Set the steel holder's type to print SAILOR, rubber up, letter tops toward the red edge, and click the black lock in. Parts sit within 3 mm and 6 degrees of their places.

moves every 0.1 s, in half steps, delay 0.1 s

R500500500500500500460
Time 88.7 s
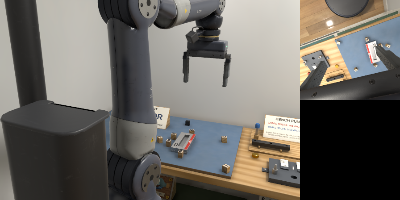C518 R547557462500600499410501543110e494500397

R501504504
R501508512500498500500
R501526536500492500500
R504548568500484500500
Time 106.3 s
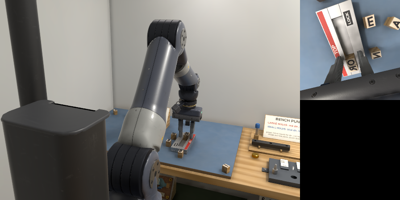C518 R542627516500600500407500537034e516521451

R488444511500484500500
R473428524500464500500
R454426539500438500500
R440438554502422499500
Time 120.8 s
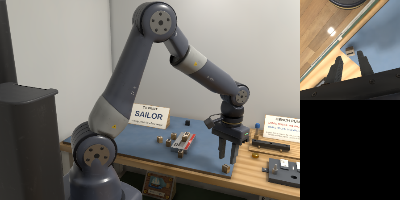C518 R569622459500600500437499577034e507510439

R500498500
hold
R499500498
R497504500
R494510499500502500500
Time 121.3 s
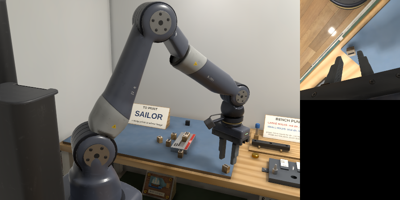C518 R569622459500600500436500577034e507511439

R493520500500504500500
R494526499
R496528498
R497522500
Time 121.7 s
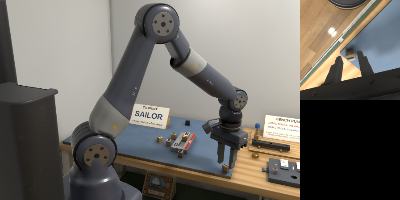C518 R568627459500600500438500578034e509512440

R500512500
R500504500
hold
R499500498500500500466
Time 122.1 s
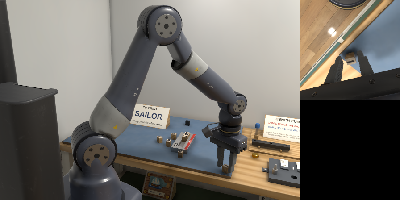C518 R568629459500600500438500578034e510513440

hold
hold
R498500501
hold
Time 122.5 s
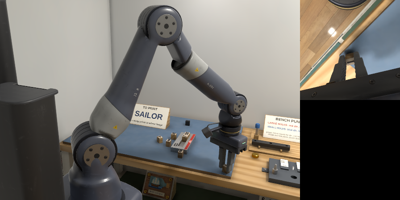C518 R568629459500600500438500578019e510513440

hold
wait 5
R498494501
R496482505
R488462521499494498500
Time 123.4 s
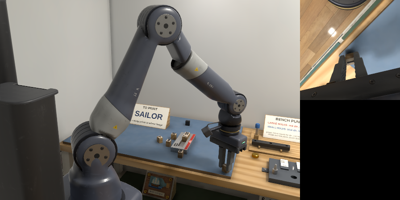C518 R567628460500600500438500578019e509512440

R474450540498486497500
R458460566498480497500
R444476588498474497500
R440490599498470497500
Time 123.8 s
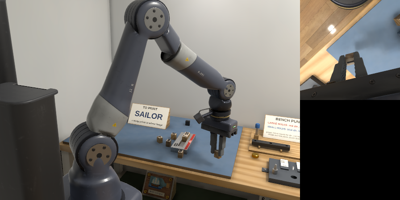C518 R559620473503600498427503568019e500508443

R438496600499470496500
R440500599499470496500
R440500599498468497500
R445500592497472500500
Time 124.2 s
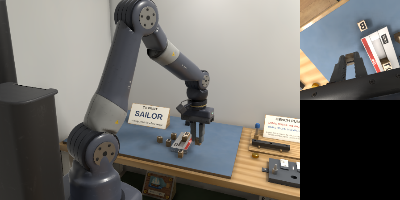C518 R546619495507600497413507549019e494508452

R452500578499476498500
R470500551499484498500
R483500524500492500500
R494500509
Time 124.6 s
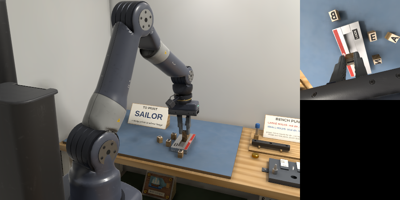C518 R539619508508600496408509538019e492510458

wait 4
R500498497
hold
R500498497
hold
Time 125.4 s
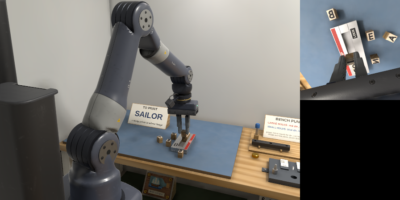C518 R539619508508600497408509538019e492510458

hold
R502512499
R502524499499498498500
R499524498
R499516498
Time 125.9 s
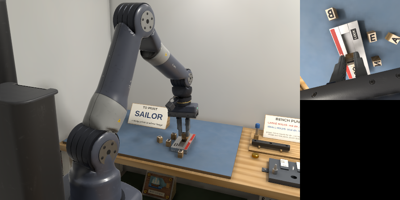C518 R539623508509600496407509537019e493511459

R497510500
hold
R496502501
R497502500501500502500
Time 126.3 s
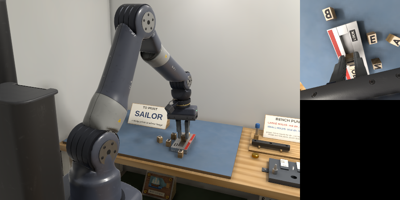C518 R538625508509600496407509537019e494511460

R500504500503500505500
R502506499504500509500
R503508500504500509500
R503508500504500509500
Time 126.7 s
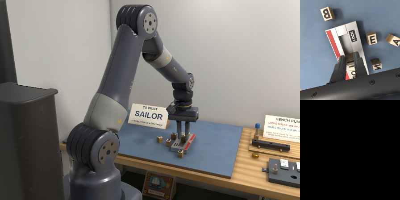C518 R538626508503600499407503537019e496512460

R504504502
R504502502
R501502502
R502502499
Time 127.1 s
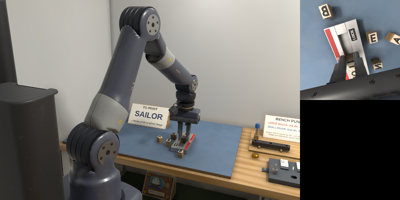C518 R539627509500600500407500537019e497513461

R502502499
hold
hold
R502500499500500500515
hold
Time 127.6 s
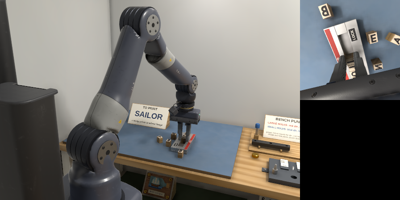C518 R539627509500600500407500537020e497513461

hold
R499500498
R499498498
R499490498
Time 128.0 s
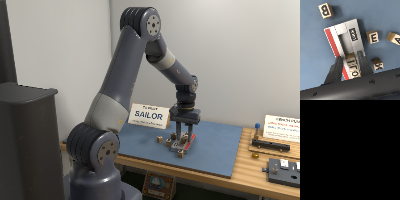C518 R539627509500600500407500537034e497513461

R497480500500502500500
R487474502500510500500
R472474505500522500500
R444482510500544500500
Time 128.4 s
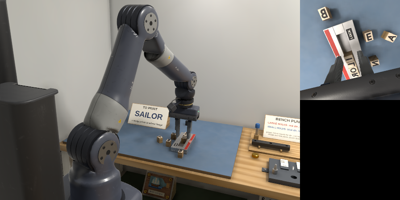C518 R536623509500600499410500545034e494511459

R419492518500564500500
R413498519500570500500
R419500518501566502500
R445500512501546502500
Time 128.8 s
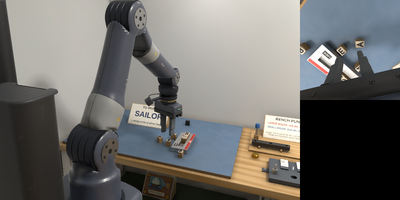C518 R518622514501600500442501582034e486509459

R472500505500524500500
R490500500500510500500
hold
hold
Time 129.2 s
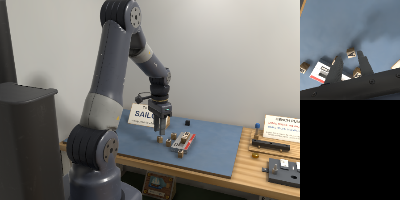C518 R514622514501600500452501588034e484508459

R500502500
R498506501501500502500
R498514501
R499522498
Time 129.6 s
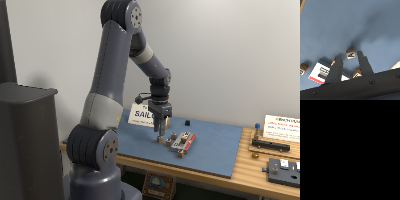C518 R514624515500600500452500588034e485509460

R499526498
R499526498
R500518500
R500508500
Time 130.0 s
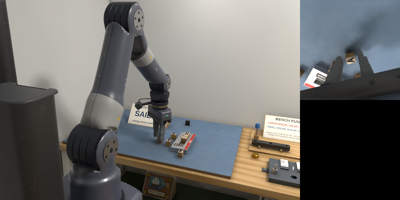C518 R514629515500600500452500588034e486510463

R500502500
hold
R500500497501500502466
hold
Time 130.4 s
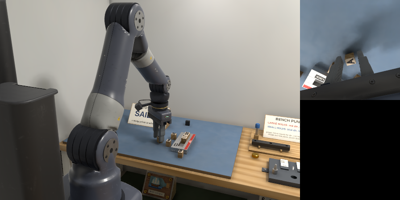C518 R514629515499600500452500588031e486511463

hold
hold
hold
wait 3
R500492500
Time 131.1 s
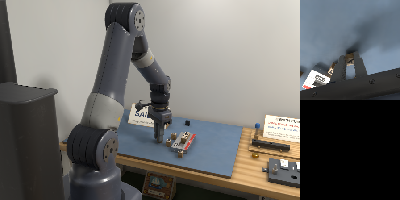C518 R514629515499600500452499588019e487511463

R502480499499498498500
R513464494500488497500
R528452485500476497500
R555460474497454495500
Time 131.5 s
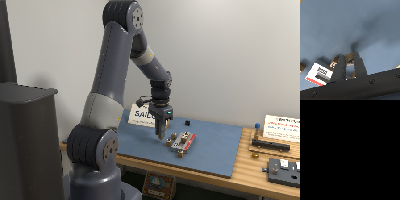C518 R517622513501600500444500583019e485508458

R578474465494436492500
R583488461494432492500
R574496465493436493500
R550500477494456495500
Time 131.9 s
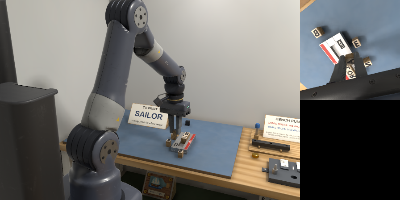C518 R534619506506600498412506547019e490508455

R525500487498478497500
R510500493499490498500
hold
hold
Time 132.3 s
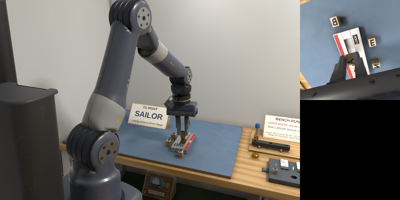C518 R537619504508600497407508537019e491509455

hold
R499512498502502499500
R499524498
R499524498
R497518500
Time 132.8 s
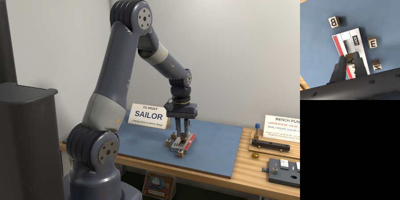C518 R537623504508600497408508537019e492510457

R497510500
R497504500
R496502501
hold
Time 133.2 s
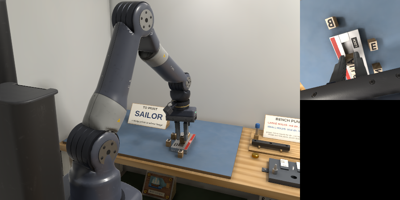C518 R537625504508600497408509537019e492510458

R498504501501500504500
R500508500504500509500
R503510500505500511500
R503508500505500511500
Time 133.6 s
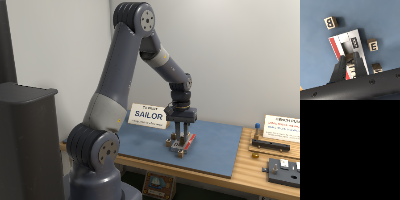C518 R537626504504600499407504538019e494511458

R502504503
R501502502
R500502500
R500502500
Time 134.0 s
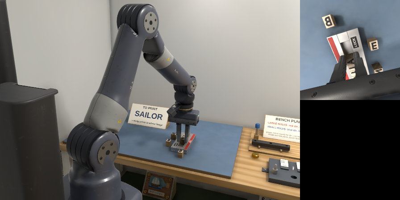C518 R537627505500600500407500537019e496512459

R500502500
hold
hold
R500500500500500500515
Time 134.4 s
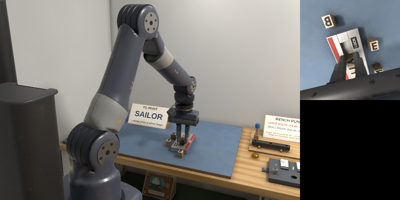C518 R537627505500600500407500537019e496512459

hold
hold
hold
R499498498
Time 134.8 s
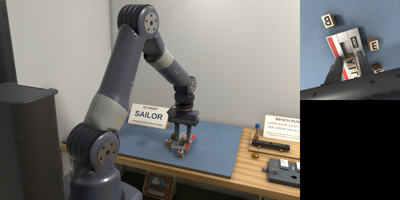C518 R537628505500600500407500537034e496512459

R499492498
R500482500
R495458511500502500500
R488438525502504499500
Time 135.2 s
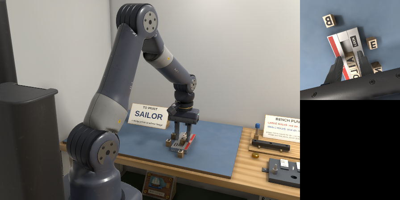C518 R537623506500600500407500538034e494510457

R474430553502510499500
R461432581503514498500
R454452598503514498500
R450474603503516498500
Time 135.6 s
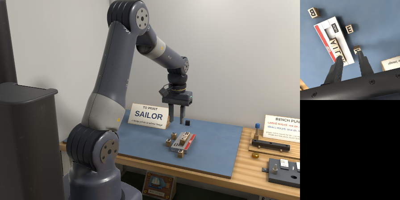C518 R529609522503600502411501546034e488510460

R448492607503518498500
R448498607503516498500
R449500609506516498500
R448500607506516498500
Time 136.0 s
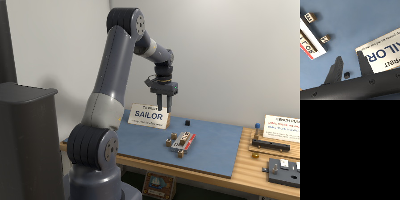C518 R518608547505600504418502557034e486516473

R450500606505516497500
R450500606505516497500
R452500605506516498500
R450498606506518498500
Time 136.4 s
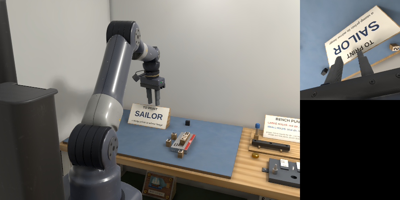C518 R507608570508599506426502567034e482527488

R450500606506518498500
R450504603506516498500
R460516589506512498500
R469532571504510499500
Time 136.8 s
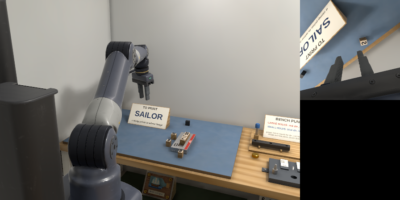C518 R496610593511599508435501576034e478548505

R482546540
R494552516503502500500
R500536503
R502520499
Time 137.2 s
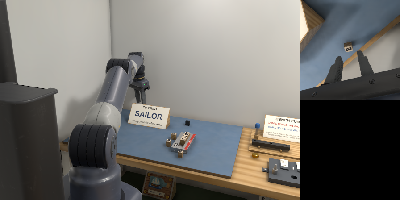C518 R494620599511599509437500578034e477559510

R502506499
hold
R500498497
hold
R500498497
R500500497
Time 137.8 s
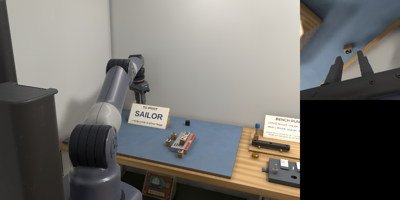C518 R494622599511599509437500578034e477559510

R503504498
R503512498
R503520498
R502524496
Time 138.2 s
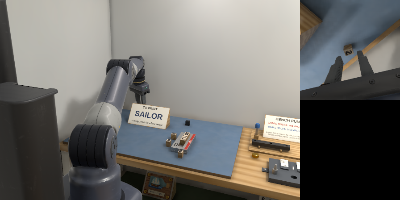C518 R494625599511599509437500578034e477559510

R502524496
R500516497
R500508497
hold
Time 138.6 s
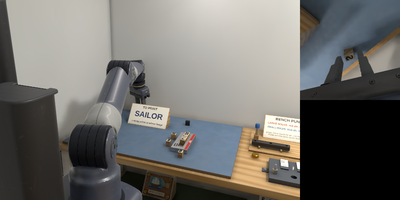C518 R494629599511599509437500578034e477560510

hold
R502496499500502500466
hold
R500500497
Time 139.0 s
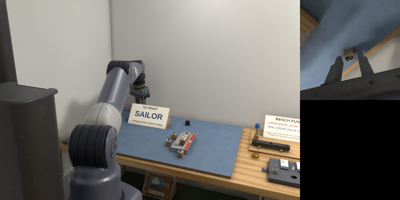C518 R495629599511599509438500578025e477561510

hold
hold
R500498497
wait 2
R500490497
R500478497
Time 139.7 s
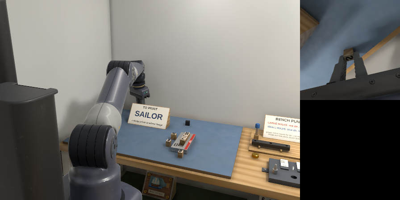C518 R495629599511599509438500578019e477560510

R500452497
R502428496
R505412487500506500500
R510412473500518503500
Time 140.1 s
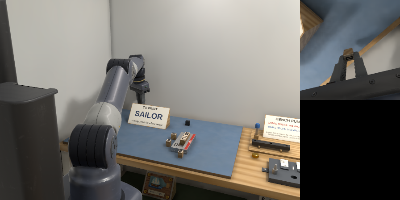C518 R495617598511599509438500579019e477556509

R522434448500540507500
R534462423502558510500
R542478400501572512500
R546490385499584513500
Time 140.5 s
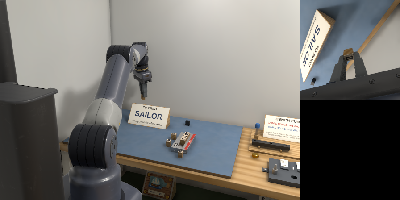C518 R500605585508599507468496595019e480536497

R550498379496590512500
R550500379496590512500
R549500378495592511500
R549498378492592510500
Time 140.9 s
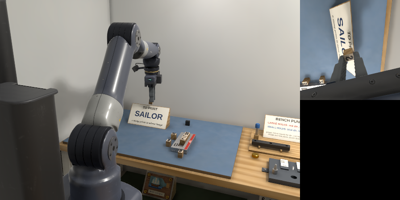C518 R511605560502600502535497594019e485520480

R548498381491590509500
R550498379490592507500
R548498381489590505500
R550500379486590505500
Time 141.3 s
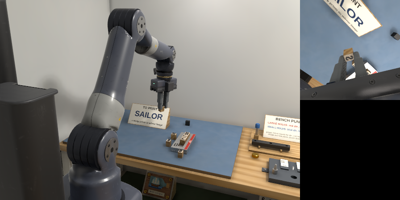C518 R521605533495600498587505549019e488512465

R551512381485590503500
R549528385485588503500
R540546401487574502500
R532560424488556501500
